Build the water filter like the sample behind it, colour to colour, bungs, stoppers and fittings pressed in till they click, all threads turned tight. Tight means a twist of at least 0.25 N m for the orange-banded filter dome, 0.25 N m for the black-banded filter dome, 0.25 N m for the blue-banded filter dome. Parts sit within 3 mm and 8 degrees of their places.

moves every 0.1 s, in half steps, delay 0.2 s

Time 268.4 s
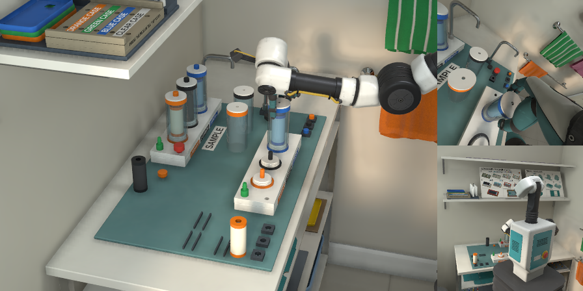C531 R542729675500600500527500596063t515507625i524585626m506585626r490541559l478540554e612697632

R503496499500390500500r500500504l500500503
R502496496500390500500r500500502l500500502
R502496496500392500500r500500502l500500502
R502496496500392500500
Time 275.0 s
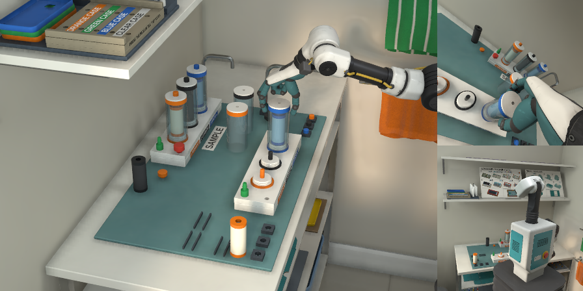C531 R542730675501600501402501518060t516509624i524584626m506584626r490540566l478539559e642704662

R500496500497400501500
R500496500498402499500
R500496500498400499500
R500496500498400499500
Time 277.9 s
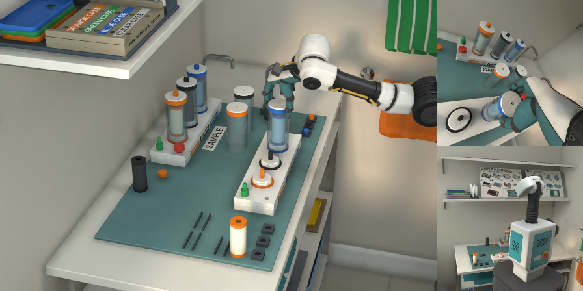C531 R542730675501600500446501584050t515514624i524579625m506579625r490541557l478541552e630708641

R501496498500534500500
R502494496502532501500
R503494497502532501500
R503496499501534498500
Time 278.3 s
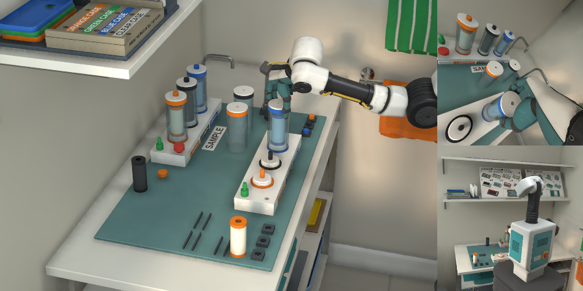C531 R542730675500600500466500594050t514514624i524579626m506579625r490542556l478542551e625707637

R503496499501534498500
R503494499500534500500
R503494497502534501500t506529494i498486498m499484496r500501500
R503496497502534501500
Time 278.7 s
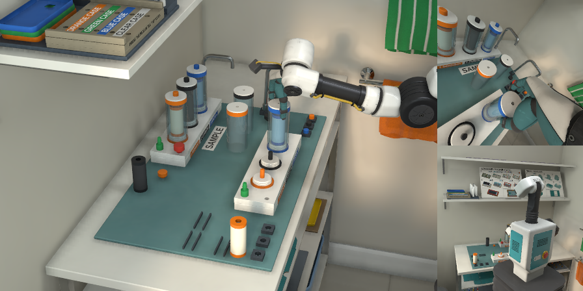C531 R542730675501600500488500599050t512514624i525579626m507579625r490542556l478542551e620704634

R503494497500530500500t509529494
R505494498500524500500
R505496498501518498500t512529494
R503496497500496500500
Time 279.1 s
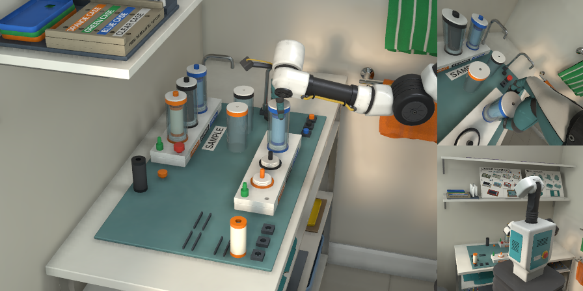C531 R541730675500600500508500600050t509514624i526578626m508580626r490543556l478542551e616701633

Rt514529494i496487497m498482495
hold
hold
Rt513530494i497486498
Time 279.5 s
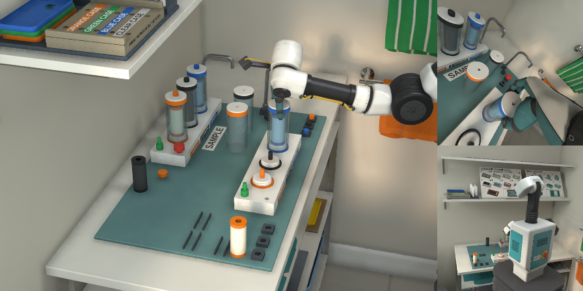C531 R541730675500600500507500600050t511514624i525578625m507580626r490543556l478542551e617701633

R503494497500502500500t509518498i498492499m499490498
R503494497500500500500t501503500i500499500m500498500
R503496497500498500500t500498500i500502500m500502500
R503496497500496500500t499496500i500504500m500504500
R503496497502482501500t500492500i500507500m500507500r500499501l500499501
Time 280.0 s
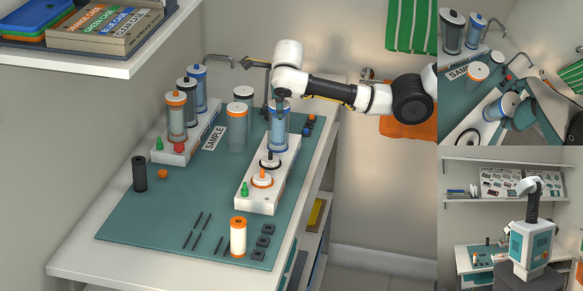C531 R541730675500600500505500600052t512513624i525579625m507581626r490543556l478542551e617701633

R503496499502454501500t502489499i499512499m499511499r500500503l500499504
R503496499500434500500t503493500i499508500m499507499r500499504l500499503
R503494499500438500500r500497505l501499505
R503488499500456500500t502500500m500499500r500497504l501499504
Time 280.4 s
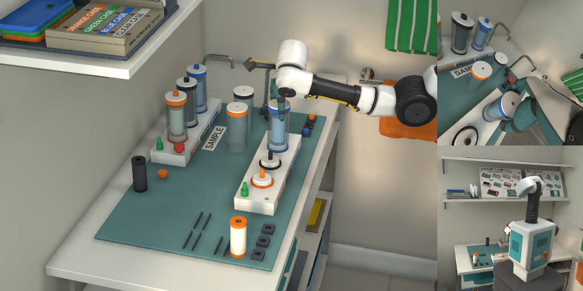C531 R541730675500600500485500599070t512504624i525589625m507590626r490542558l478541553e623705636

R502478496500478500500t501501500r500498504l500500503
R501460498l500500502
R501438498499498502500r500500502
R504428502498496505500r500500502
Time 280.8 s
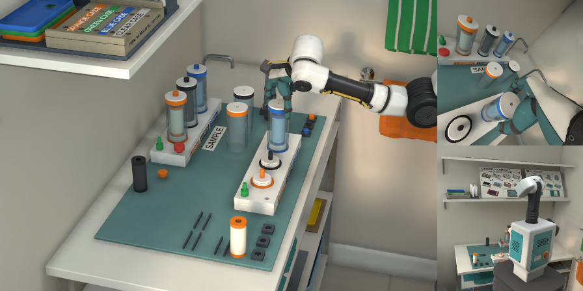C531 R542727675500600500459500591073t515503624i524591625m507590625r490539563l478540558e626707639

R507436510492488514500l501500501
R511456520486476522500r500501501
R514476528479466528500r500501501l501499501
R515486531473462532500
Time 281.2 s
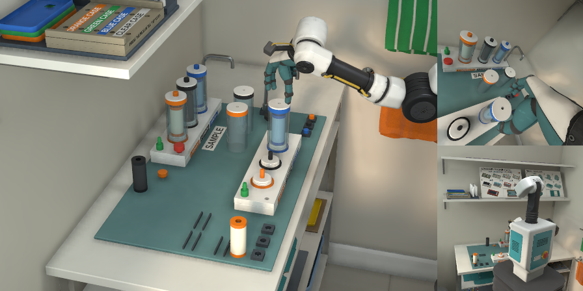C531 R542716676494600496454501589073t515503624i524591625m507590625r490539565l478540559e629705648

R513492530469460530500
R513498525468460527500
R510508522467464525500
R507516518469470521500
